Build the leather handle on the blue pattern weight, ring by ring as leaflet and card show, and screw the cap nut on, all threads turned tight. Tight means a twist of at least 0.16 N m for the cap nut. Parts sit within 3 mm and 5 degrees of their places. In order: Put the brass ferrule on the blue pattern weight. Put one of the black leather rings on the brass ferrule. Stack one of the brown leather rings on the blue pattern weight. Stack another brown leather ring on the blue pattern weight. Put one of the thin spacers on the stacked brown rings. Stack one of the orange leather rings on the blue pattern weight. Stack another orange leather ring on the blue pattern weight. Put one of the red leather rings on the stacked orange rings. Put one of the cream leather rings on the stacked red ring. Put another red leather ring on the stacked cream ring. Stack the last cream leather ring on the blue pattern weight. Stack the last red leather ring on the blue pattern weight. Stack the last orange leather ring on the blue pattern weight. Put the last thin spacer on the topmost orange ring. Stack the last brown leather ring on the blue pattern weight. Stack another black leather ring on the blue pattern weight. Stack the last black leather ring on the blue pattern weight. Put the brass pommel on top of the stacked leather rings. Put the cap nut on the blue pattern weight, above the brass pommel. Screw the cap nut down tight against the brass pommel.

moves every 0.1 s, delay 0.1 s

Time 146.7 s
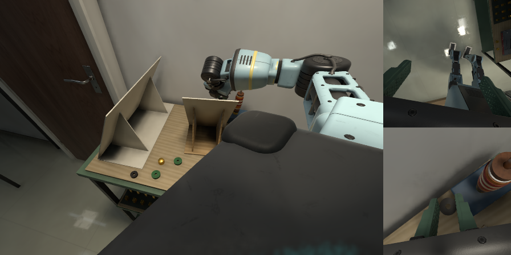C546 R540603405532584543580500440026e589550344 L423547222500600499569500572110e391512155 E454546

R517457492500492500500
R519467493500493500500
R521478495499494500500
R522489496499495500500
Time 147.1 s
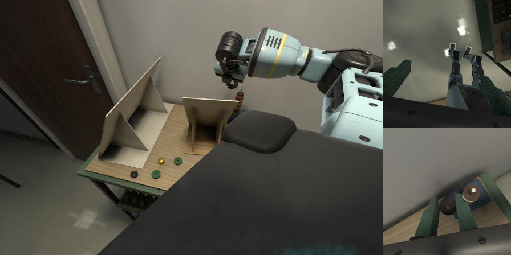C546 R547589402527584546586500449026e600546338 L423547222500600499569500572110e391512155 E454546

R522497497500496500500
R517501497500497500500
R510502498
R504502499
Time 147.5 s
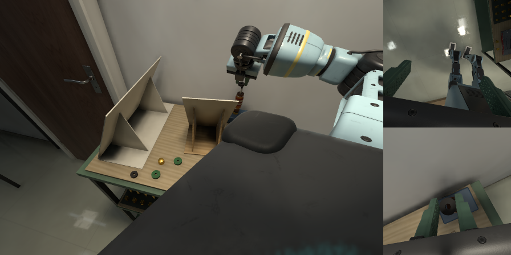C546 R555588401525585547589500454026e606546332 L423547222500600499569500572110e390512155 E454546

hold
R500500500
hold
R500500500500499500500
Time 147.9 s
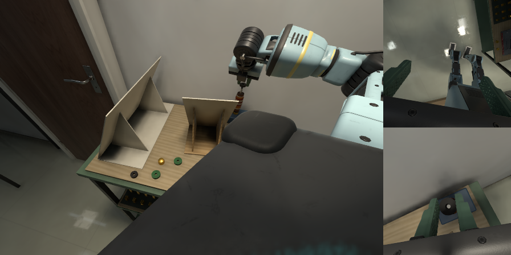C546 R556588400525585547589500454026e606546332 L423547222500600499569500572110e391512155 E454546

R500502500
R500505500
R500508500
R500510500
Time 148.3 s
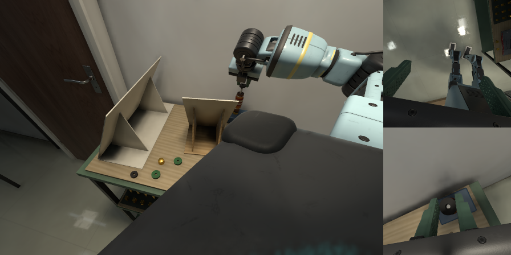C546 R556590400524585547589500454026e606546332 L423547222500600499569500572110e391512155 E454546

R500516500
R500519500
R499514501
R499507500500500500512
